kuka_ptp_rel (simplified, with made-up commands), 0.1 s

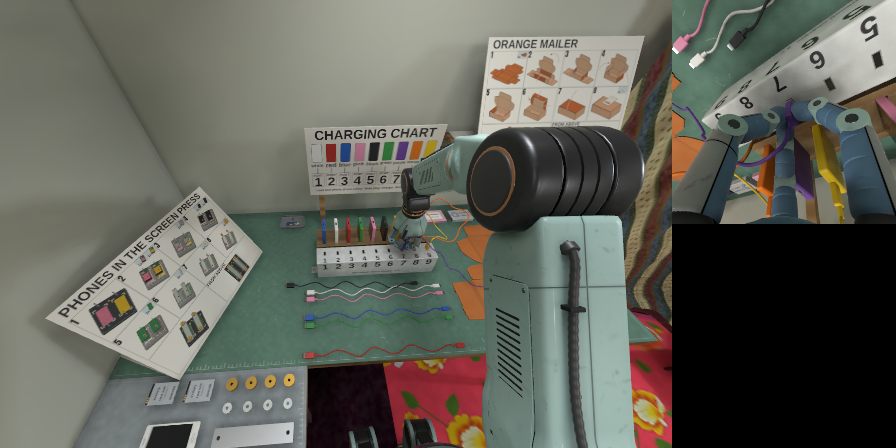R joints 6 29 93 -5 47 -26, 517 -78 106, 2 -8 -100, 92 39 -1, 2, tips 0 -4 146, 14 8 144, -5 4 145. Torso joints 244. Base. Camera 54 201 695, 70 -8 -71, -12 -99 0

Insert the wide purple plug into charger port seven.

PTP_REL {A1 0.00, A2 0.02, A3 0.11, A4 -0.03, A5 -0.21, A6 0.96}
GRIP(26.1)
